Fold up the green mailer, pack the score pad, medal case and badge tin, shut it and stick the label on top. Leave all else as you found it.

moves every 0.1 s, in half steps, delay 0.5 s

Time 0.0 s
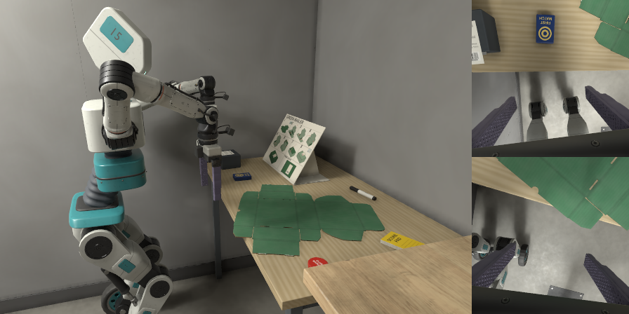C517 R475610499500600500540500408128e424512454 L465591600500600500540500408128e416537655

hold
R500496500 L500496500
R500484500e500484500 L500484500e500484500
R500468500e500466500 L500468500e500468500
R500456500e500458500 L500456500e500458500
R500448500e496458499 L500448500e499454498
R500452500e496460499 L500452500e499456498
R500460500e500460500 L500460500e500460500
R500462500e502460499 L500462500e500460500
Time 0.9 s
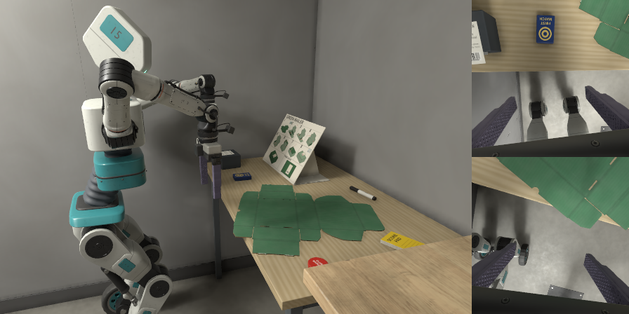C517 R475606500500600500540500408128e424508454 L465587600500600500540500408128e416534654

R500460500e500460500 L500460500e500460500
R500462500e500460500 L500462500e500462500
R500462500e500460500 L500462500e500460500
R500464500e502460499 L500464500e500462500
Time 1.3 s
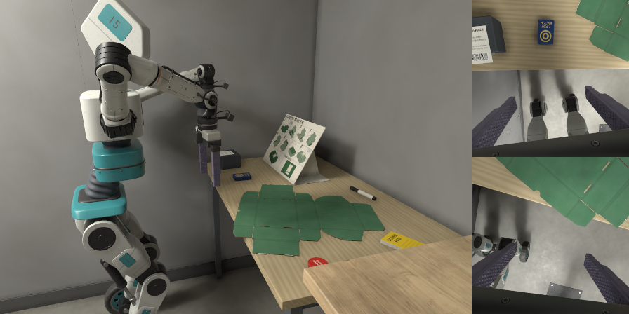C517 R475596499500600500540500408128e423499454 L465577600500600500540500408128e416524654

R500474500e506462500 L500474500e501466504
hold
hold
hold
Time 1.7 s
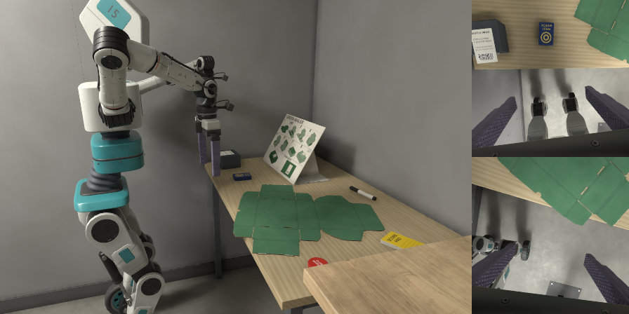C517 R475588499500600500540500408128e423492454 L465569600500600500540500408128e416517654

L500496500
hold
hold
B500500496
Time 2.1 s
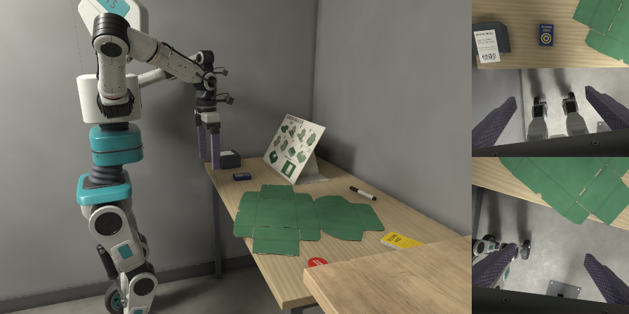C517 R475584500500600500540500408128e424485454 L465565600500600500540500408128e416511655

B500500488
B500500479
R499500498 B500500471
L501500497 B500500463
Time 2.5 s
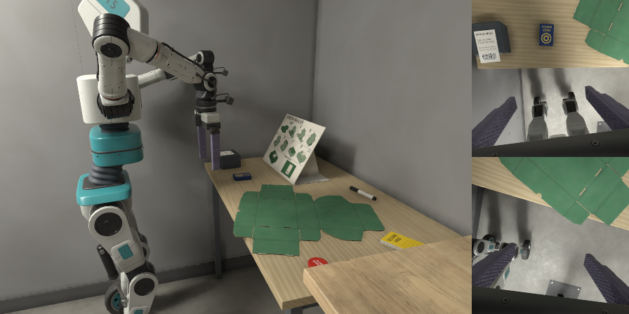C517 R475584500500600500540500408128e424486454 L465565600500600500540500408128e416511655

B500500455
R499500498 B500500449
B500500443
B500500437
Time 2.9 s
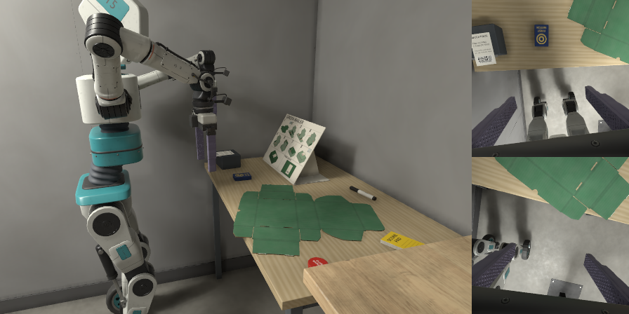C517 R471584493500600500534500406128e417486450 L468565594500600500534500406128e421511651

B500500431
L499500498 B500500427
B500500424
R497500499 B500500421
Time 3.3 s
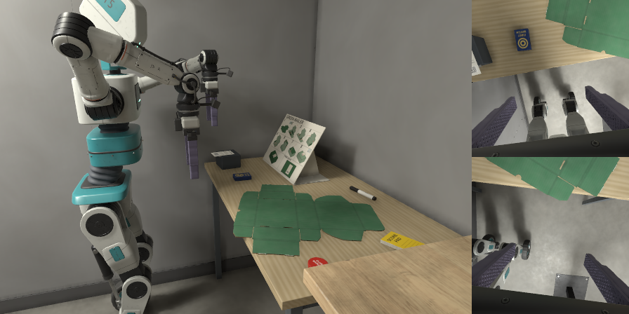C517 R462584479500600500522500402128e405486445 L471565579500600500522500402128e431511644

B500500419
B500500419
B500500419
B500500420
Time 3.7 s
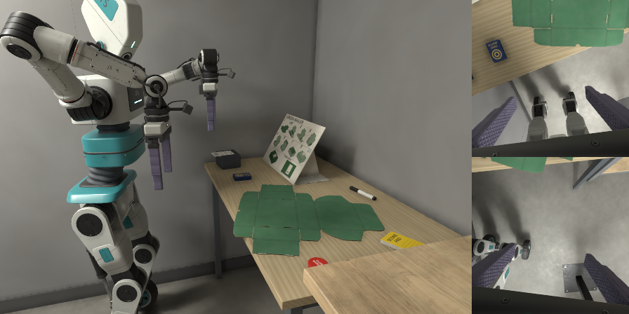C517 R439584458500600500497500400128e373486438 L473565552500600500497500400128e451511623

B500500422
B500500425
B500500429
B500500434
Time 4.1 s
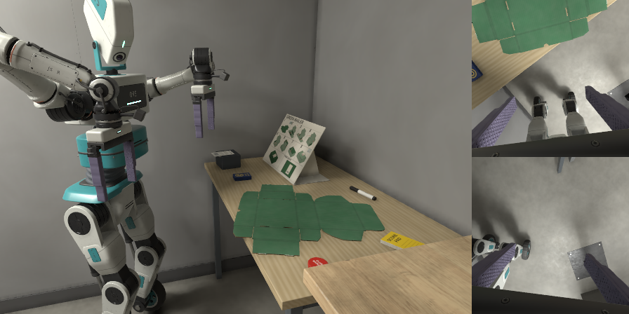C517 R411584442500600500473500404128e342486439 L467565525500600500473500404128e464511599

B500500439
R502498499 B500500444
B500500451
B500500458
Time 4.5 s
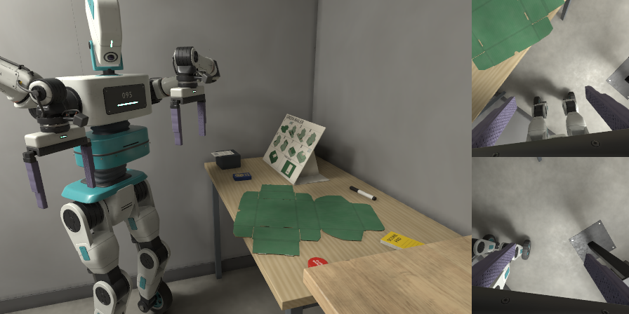C517 R382584434500600500451500413128e315486447 L457565502500600500451500413128e470511574

R501500502 L501500502 B500500466
B500500474
L503500501 B500500482
R502500499 B500500491
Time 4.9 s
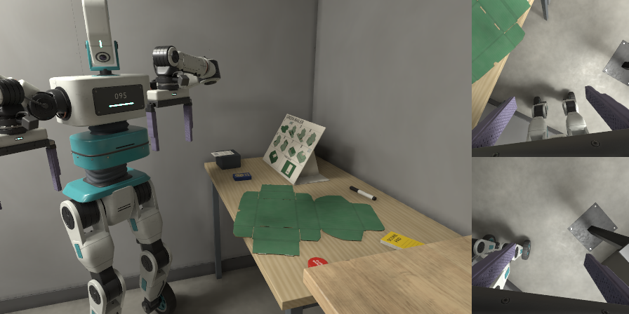C517 R361584432500600500437500423128e296486457 L445565487500600500437500423128e471511556

B502500500
R502500499 B507500512
B515500525
L504500501 B523501537
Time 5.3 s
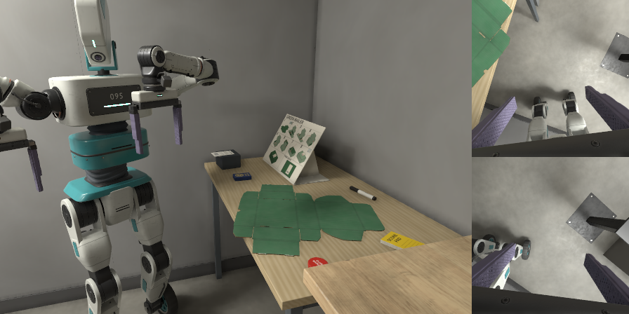C517 R350584433500600500430500428128e288486463 L439565480500600500430500428128e471511547

R506502498 B530501547
B536502557
L502502499 B540502565
B543503570
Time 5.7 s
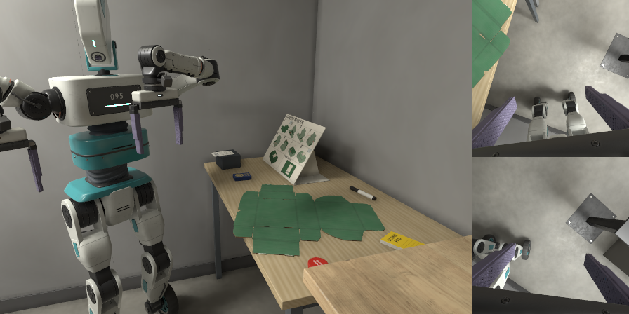C517 R354584432500600500432500427128e290486461 L442565480500600500432500427128e472511547

R503498501 B545503573
L501500502 B546503574
B546503574
B544503571
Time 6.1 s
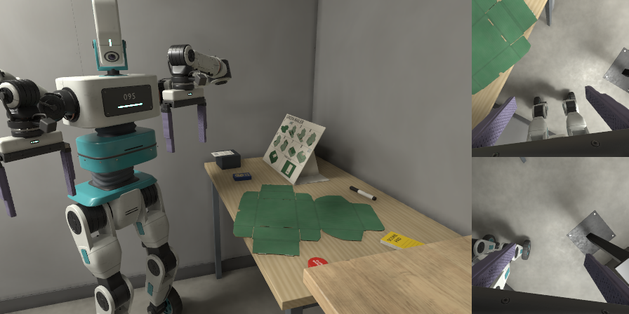C517 R390584422500600500446500416128e324486438 L468565486500600500446500416128e486511558

B540503565
R498500501 B535502557
B529502548
B523501537
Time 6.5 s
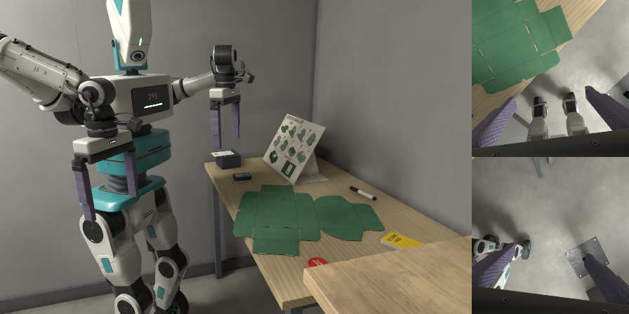C517 R437584419500600500467500406128e369486420 L498565499500600500467500406128e499511573

B515500525
R496500499 L497498499 B508500512
L497498497
hold
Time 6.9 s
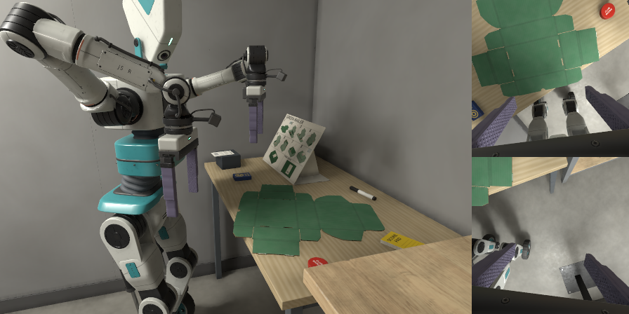C517 R470584424500600500482500402128e399485414 L517565513500600500483500402128e506511584

hold
hold
hold
hold
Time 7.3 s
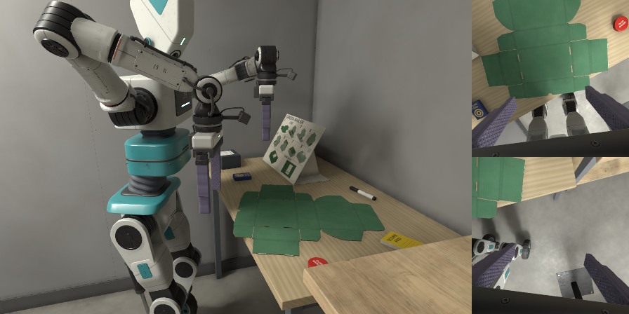C517 R483584427500600500489500401128e416486413 L524565519500600500489500401128e509511591

R499500498502502499500
R501502496504506499500
R504504492505508496500e485518488
R504506492509510495500
R503508491511514494500e476534479
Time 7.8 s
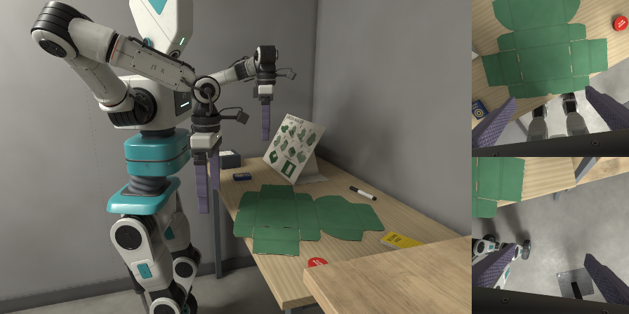C517 R482584427500600500489500401128e415486413 L524565519500600500489500401128e509511591

R506512492513516494500e475544475
R508516493515518493500e477550474
R511522496517518494500e478558473
R516526503519518494500e482566472
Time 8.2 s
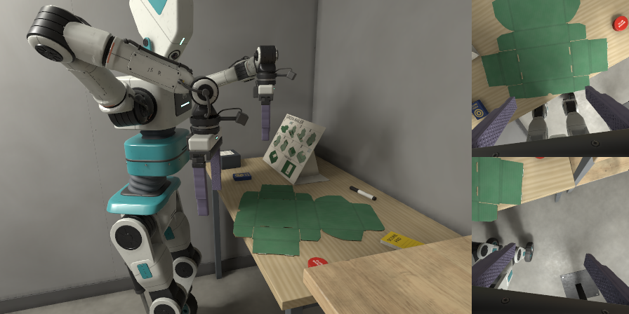C517 R483585426503600504483505402128e413489410 L524565519500600500489500401128e509511591

R518530511521516495500e489572472
R523534518524514496500e497576473
R527538529525512498500e509582476
R534538539523508499500e520584478
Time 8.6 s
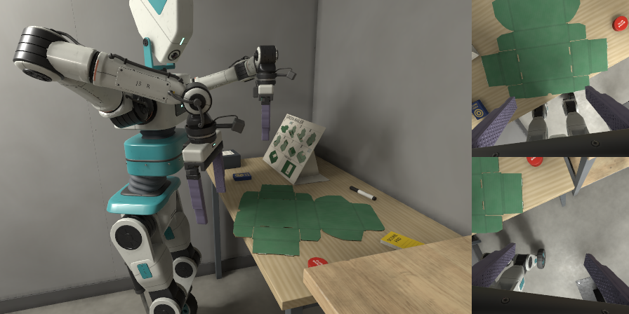C517 R485588424509598515471517406128e407500405 L524565519500600500489500401128e509511591

R540538550523504501500e536584482
R544536561522500503500e548574486
R546532569518496502500e561568492
R548528574514492504500e571560497 Le500500500
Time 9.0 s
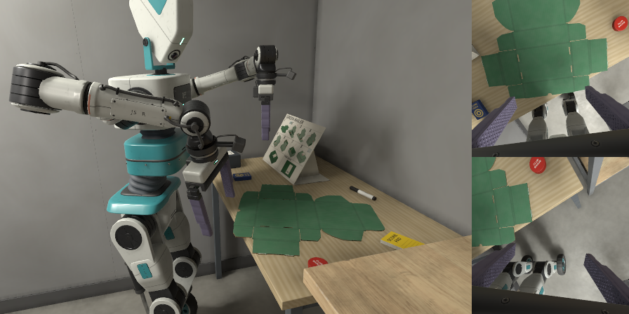C517 R490596428514594532461535415128e407517399 L524565519500600500489500401128e509511591

R548524579510488505500e583548504
R550518578504486505500e592530509
R546514575497484505500e596518516
R544508568493482504500e594506521
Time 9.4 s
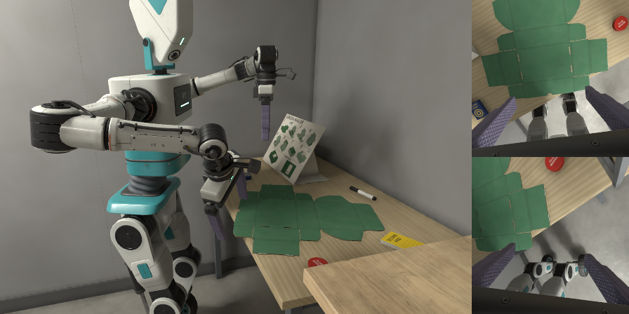C517 R499603441513588546461548421128e417534396 L524565519500600500489500401128e509511591

R539504559489482504500e591492526
R537502549484484501500e586478530
R537498536479486501500e579468533
R535494524477486499500e573458535
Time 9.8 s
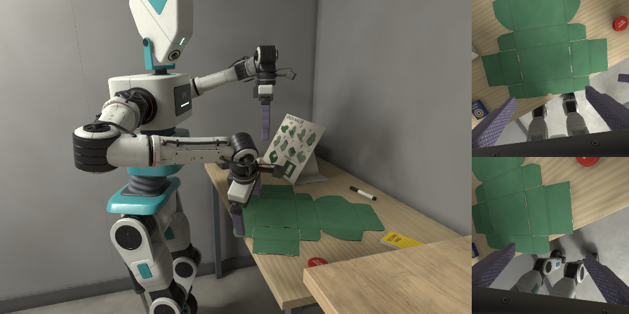C517 R508608456505586551465549420128e432541397 L524565519500600500489500401128e509511591

R534492514476488498500e563452538 Le500504500
R535488503473490496500e555448538
R535484497473492494500e546448537
R531484492475494494500e537456534
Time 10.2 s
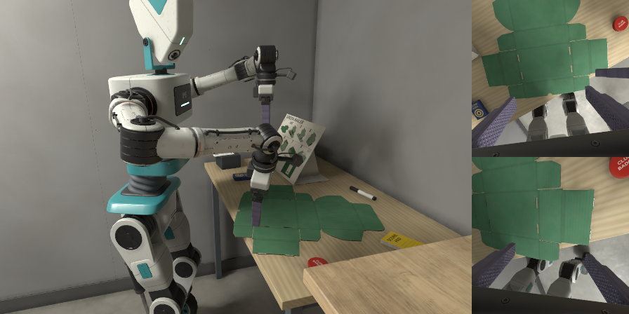C517 R518608469496592540477538410128e457538405 L524565519500600500489500401128e509511591

R527482487477496495500e530458532
R525482485480498496500e522460528
R523482486484498495500e517464524
R517486488486498496500e511470520
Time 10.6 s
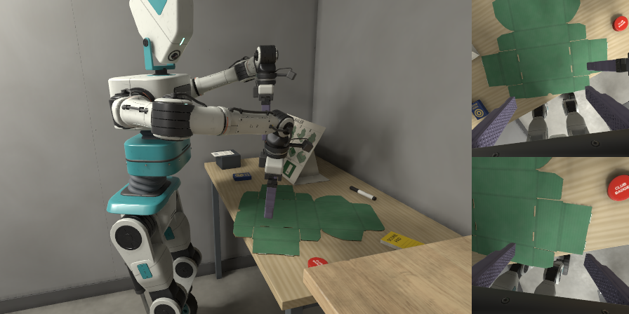C517 R526606471495598521485520403128e469527413 L524565519500600500489500401128e509511591

R512490492491500497500e507478515
R507494496495500497500e502490506
hold
hold
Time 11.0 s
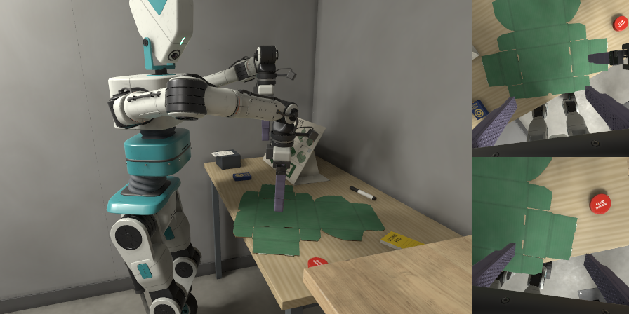C517 R531602468498600506487506401128e474520418 L524565519500600500489500401128e509511591

R500500500
hold
R503502501500500500460 L504506505500500500460
R519516506502500499460 L526536527498500501460
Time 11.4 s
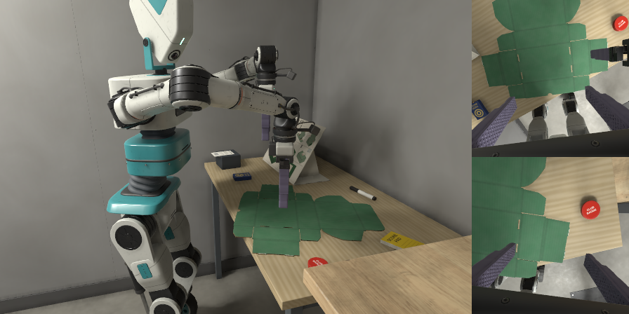C517 R533601466500600500488500401128e475515421 L524565519500600500489500401128e509511591

R539530514504500501460 L549568551494500502460
R546538518504500501500 L558586561494500502500
R546538518504500499460 L557592557494500500460
R545536514506500498460 L556590553494502500460
R546536516506500498460 L560586558496502499478
R543538515504500499480 L563582563497500499500
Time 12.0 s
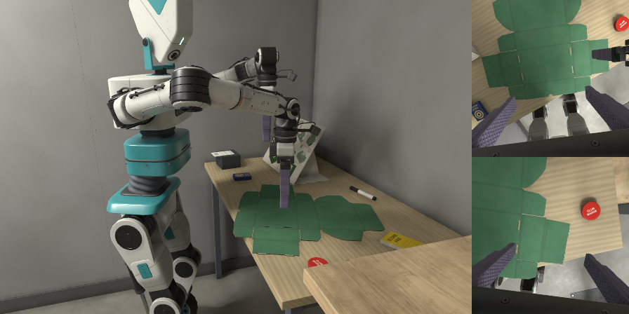C517 R536603467500600501488501401128e478518424 L528570522500600499489499401118e510516597

R536538513504500499500 L565578567
R531538511 L565578567497500499500
R526538508501500497500e515524525 L563580563
R517544507501500497500e511520520 L560586560
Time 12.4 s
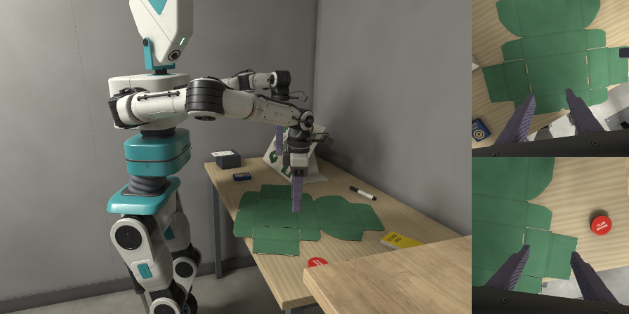C517 R546611471500600505488505401055e485525431 L541590535499600494488494401045e510528609

R512552504 L554590554498500501500
R509558501 L544600542
R505556503 L531600530
R502534499 L516564516
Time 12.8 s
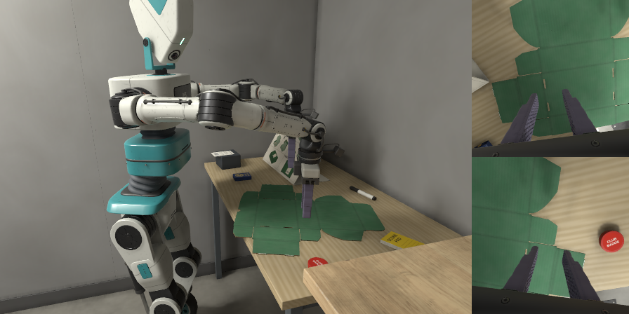C517 R554620474500600508488508401046e490531437 L555608550499600492488492401045e509537614

R500510500 L505520503
hold
R500500500
hold
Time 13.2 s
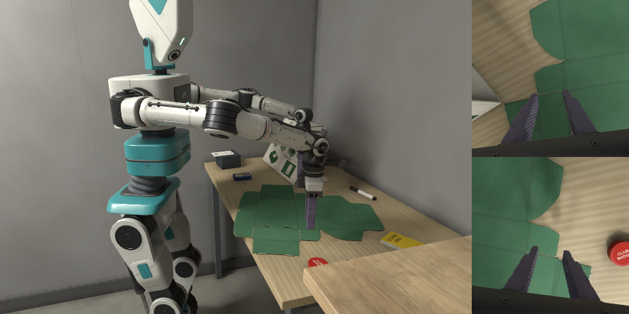C517 R556631475500600508488508401046e491539441 L566629561497600491488491401045e509548611

hold
hold
hold
hold
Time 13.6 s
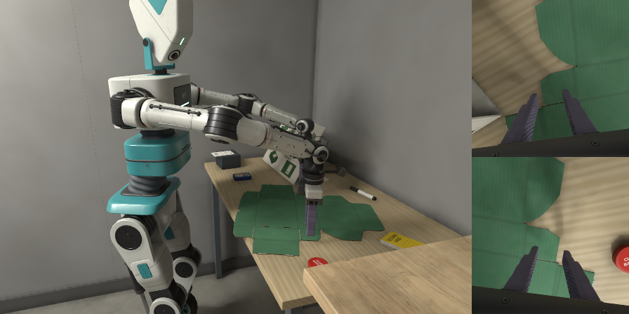C517 R556634475501600508488508401046e491539442 L567634562498600491488491401045e508549610

R498518501 L497516499
R498534501 L496534499
R499534503 L496534499
R500522500 L500522500
R500514500 L500514500
R500510500 L500510500
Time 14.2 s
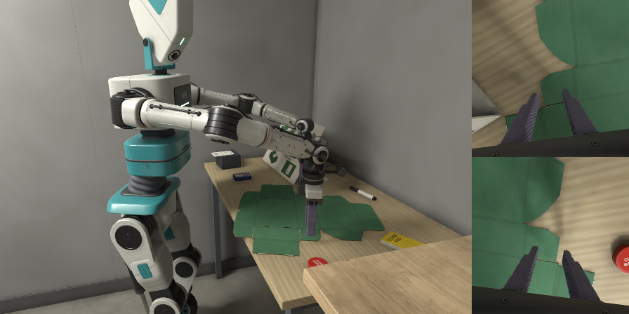C517 R556635475501600508488508401046e491540442 L567635562498600491488491401045e508550610

L502506499
R500502500
hold
hold
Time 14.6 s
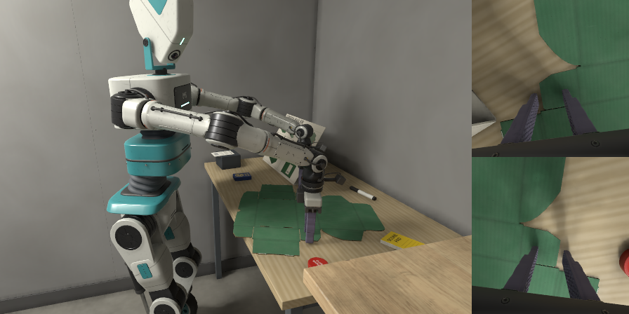C517 R556641475501600508488508401046e492544443 L566641561498600491488491401045e508553609

R503502508 L500502494
R503500514 L500502487499500498500
R504500518 L499502484
R503500514 L498500482
R501496508 L499496485498500501500
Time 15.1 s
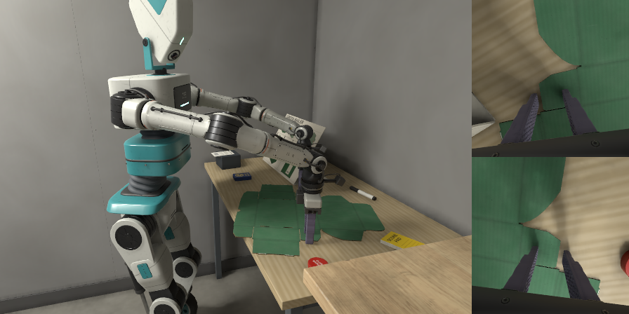C517 R556641475501600508488508401046e492544444 L566641561498600492488491401045e508553608

R501490508 L497490486
R501478510e501484497 L497478486
R501470515e501476497 L497470486
R502466518 L497466480
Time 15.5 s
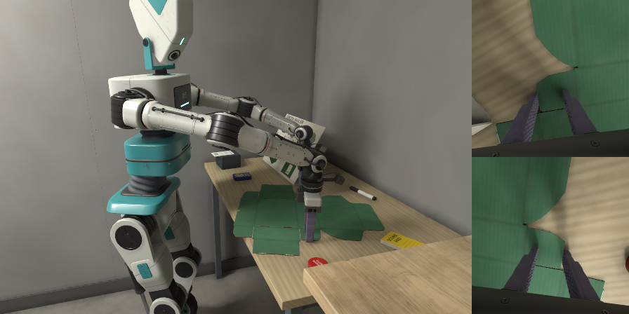C517 R557641477501600507488507401046e492545445 L566641560499600493488493401046e508553607

R502470518 L497468480
R499490504506500500500 L501490496494500502500
R497516486508500499500 L501518515492500503500
R497534478508500499500 L503534520494500500500
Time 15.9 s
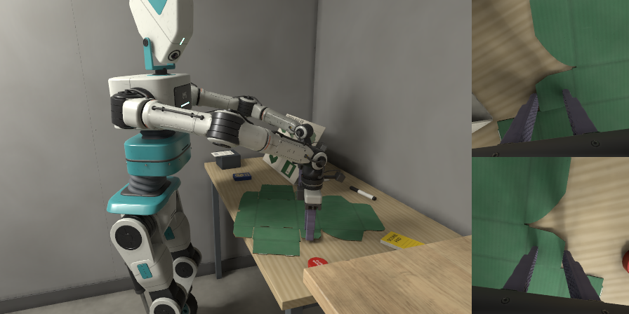C517 R557639477501600507488507401047e492543445 L566639559499600493488493401046e508552607

R499534484 L503534516496500499500
R499522498 L500522500
R503510514502500499500 L498510488498500501500
R504504518 L498502482
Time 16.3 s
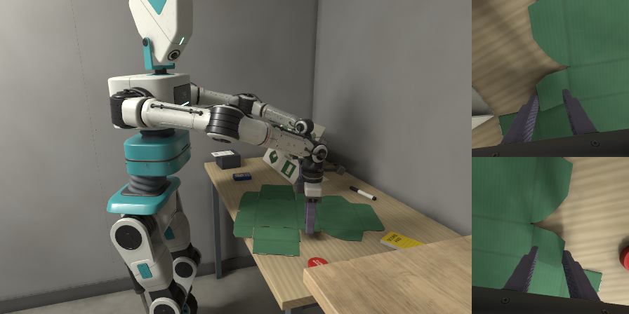C517 R556636477501600509488509401046e492541443 L566636559498600490488490401045e508550609

R503500514 L499498484
R500490513502500499500 L499490485497500499500
R501480516506498498500 L497482484494500500500
R502474518510498499500 L498474482490502501500
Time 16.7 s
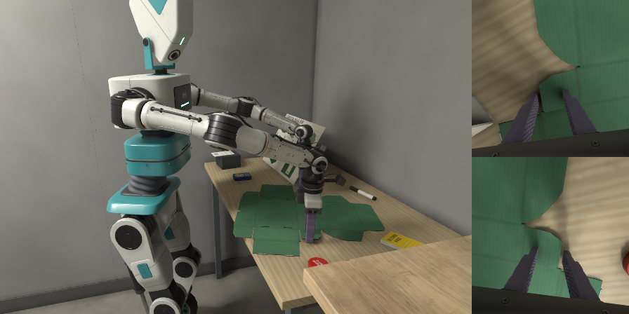C517 R556641477501599512488512401046e491544443 L566641560498599488488488401045e508553609

R501470521512500498500 L497470478488502502500
R502470525515500499500e493484485 L496468476485500501500
R503472528516498499500 L496470474484500501500
R502476531518498498500 L494476470480500503500
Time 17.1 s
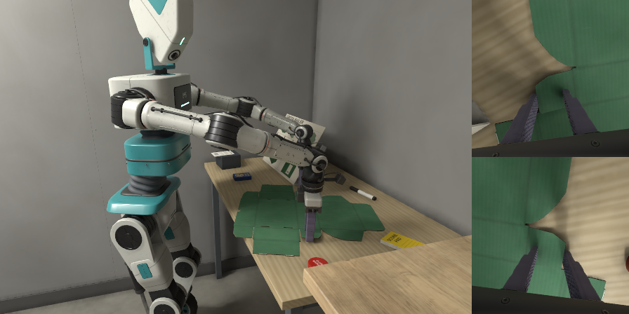C517 R557639477501599512488512401047e491544443 L566639559499599488489488401046e508553609

R503480535520500497500 L495482468480502503500
R504484530518500498500 L497484472482500504500
R503484533516500499500 L495486468484500503500
R503486535512500498500 L496486463490500501500
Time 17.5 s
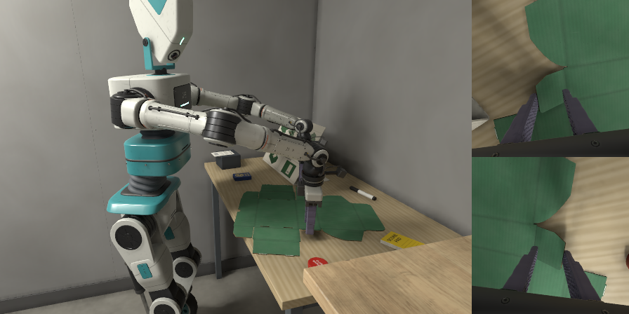C517 R557634479502598519488519403047e491541440 L566633557498598481489481402046e508551612

R503488539508500499500 L495486460492500501500
R505492545508500499500 L495490455490500501500
R506500549512500498500 L495500453487500500500e504504486
R506510549516500499500 L495510453485500501500
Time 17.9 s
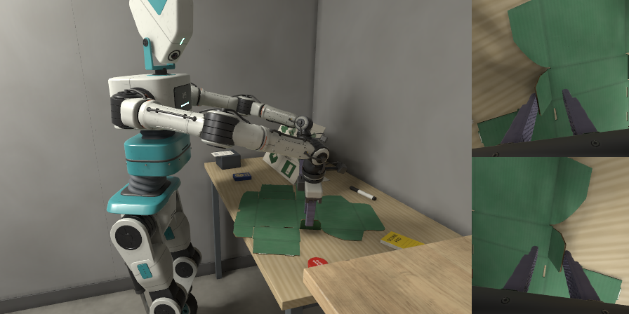C517 R558629487504595532489533406046e489542438 L565629550496594467489467406045e507552614

R506518544518500498500 L495518455484500501500
R506526536514500497500 L496526463486500503500
R504530530510500499500e504524520 L496530470490500501500
R503530522 L497530478494500500500
